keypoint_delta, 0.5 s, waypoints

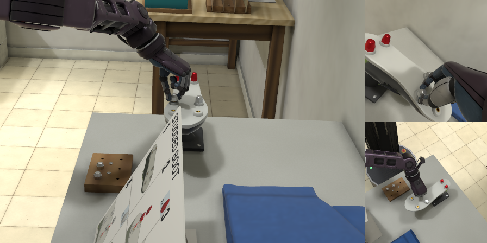R 4 530 1256, 1 100 0, 100 -1 0, 3, tips 9 27 105, 17 48 106, 6 38 58, -8 34 53, -18 34 48. Base. Camera 1499, 2 43 90, 100 -4 0

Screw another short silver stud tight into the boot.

R500500500494501501506501501t505496500i495506500m500500499r500500500l500500500 B500500500
